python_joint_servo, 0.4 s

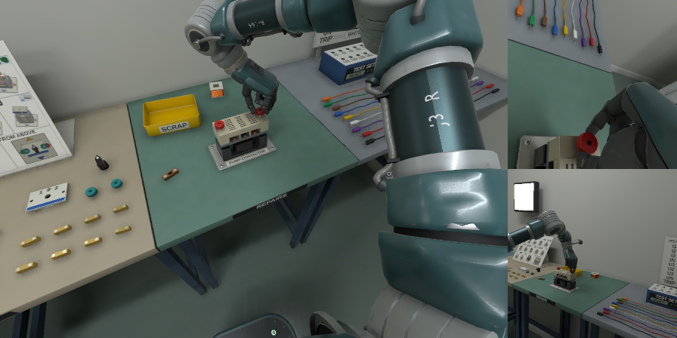R joints 120 20 -133 76 -72 102 -30, 578 -196 125, 0 0 -100, -34 -94 0, 10, tips 14 29 124, 15 63 125, 7 45 63, -10 43 56, -22 41 51. Torso joints 647. Base. Camera 126 -26 482, 59 -20 -79, -32 -95 0
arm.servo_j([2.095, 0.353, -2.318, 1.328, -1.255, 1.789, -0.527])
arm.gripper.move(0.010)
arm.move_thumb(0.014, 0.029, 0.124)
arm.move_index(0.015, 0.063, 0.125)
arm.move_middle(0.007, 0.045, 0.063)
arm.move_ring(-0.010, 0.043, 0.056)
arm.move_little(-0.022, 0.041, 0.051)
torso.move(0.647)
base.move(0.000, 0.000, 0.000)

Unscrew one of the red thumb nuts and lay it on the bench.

arm.servo_j([2.131, 0.386, -2.310, 1.430, -1.350, 1.727, -0.650])
arm.gripper.move(0.000)
arm.move_thumb(0.016, 0.042, 0.121)
arm.move_index(0.018, 0.049, 0.121)
arm.move_ring(-0.011, 0.042, 0.056)
arm.move_little(-0.021, 0.041, 0.051)
